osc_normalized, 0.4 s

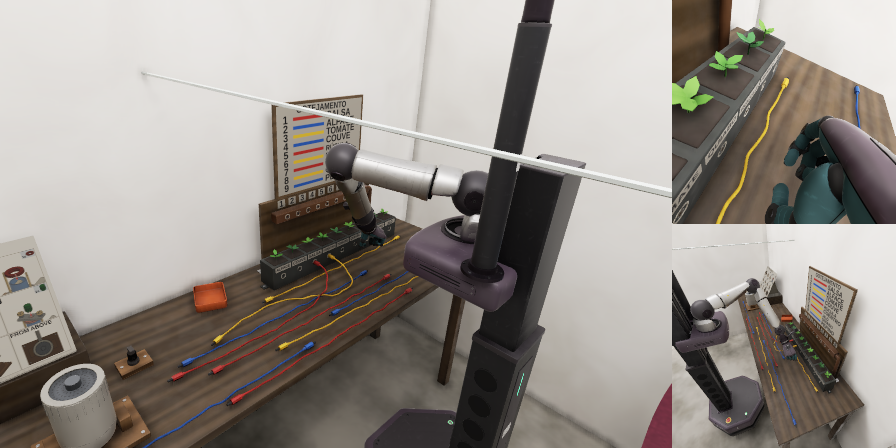R 552 -175 72, 28 -1 -96, -3 -100 0, 11, tips 17 28 106, 17 65 108, 6 43 74, -10 40 66, -21 39 60. Base. Camera -372 907 834, 65 -63 -43, -69 -72 3

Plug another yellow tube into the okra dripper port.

[0.004, -0.579, -0.003, -0.009, -0.011, 0.006, 0.77, 0.000, 0.000, 0.000, 0.000, 0.000, 0.000, 0.000, 0.000, 0.000, 0.000, 0.000, 0.000, 0.000, 0.000, 0.000, 0.000, 0.000, 0.000]
